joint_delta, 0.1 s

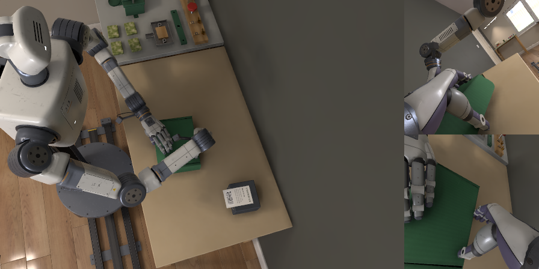R joints 48 4 -54 64 56 -78 -48, 554 40 860, 1 -23 -97, -2 97 -23, 84, tips 15 -3 125, 18 97 125, 4 96 125, -12 97 122, -26 94 107. L joints -7 36 -44 109 3 1 18, 393 23 843, 45 -51 -74, -50 54 -68, 96, tips 20 15 122, 21 -104 125, 4 -106 126, -12 -107 122, -28 -103 103. Torso joints 781. Base. Camera 523 -508 2268, 3 40 -92, 99 10 8

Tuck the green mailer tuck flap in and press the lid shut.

R505496492500493490507499t500500500i502499500m500500500r500500500l499503499 L498506517496501558500494t491495501i500499500m500501500r500500500l500498499 B500500500
